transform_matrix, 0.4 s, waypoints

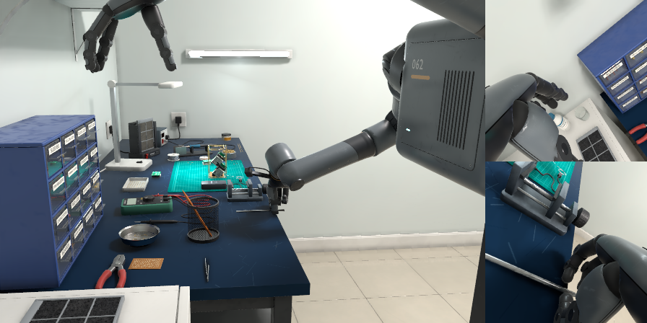R 272 -572 -1, 0 -1 -100, -21 -98 1, 5, tips 17 31 107, 25 61 109, 6 44 75, -13 40 67. L 598 -101 446, 0 0 -100, -100 0 0, 96, tips 17 13 122, 29 -106 123, 6 -107 125, -18 -107 121. Camera 491 606 454, -10 -97 -24, -100 10 1
right matrix: 0.978 -0.207 -0.004 0.272 -0.207 -0.978 -0.011 -0.572 -0.001 0.012 -1.000 -0.001; gripper: 0.005; thumb: 0.017 0.031 0.107; index: 0.025 0.061 0.109; middle: 0.006 0.044 0.075; ring: -0.013 0.040 0.067
left matrix: 0.001 -1.000 0.000 0.598 -1.000 -0.001 0.000 -0.101 0.000 0.000 -1.000 0.446; gripper: 0.096; thumb: 0.017 0.013 0.122; index: 0.029 -0.106 0.123; middle: 0.006 -0.107 0.125; ring: -0.018 -0.107 0.121

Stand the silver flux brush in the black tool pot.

right matrix: 0.978 -0.208 -0.007 0.271 -0.208 -0.978 -0.009 -0.573 -0.005 0.011 -1.000 -0.002; gripper: 0.000; thumb: 0.017 0.034 0.107; index: 0.024 0.053 0.109
left matrix: 0.001 -1.000 0.000 0.598 -1.000 -0.001 0.000 -0.102 0.000 0.000 -1.000 0.446
